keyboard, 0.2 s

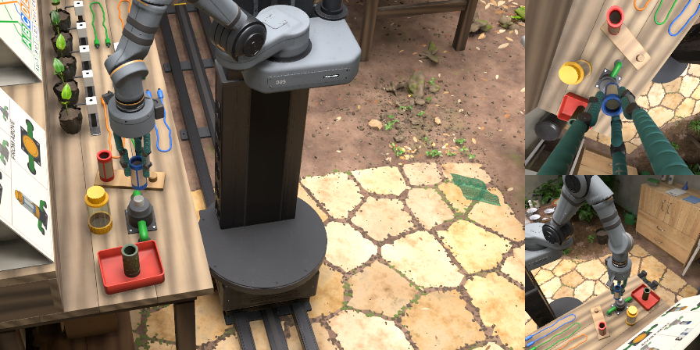R -236 1323 1329, 1 100 1, 7 -1 100, 35. Base. Camera 1494, 3 71 71, 100 -5 0

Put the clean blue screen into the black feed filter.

> a1 f12 s10 x35
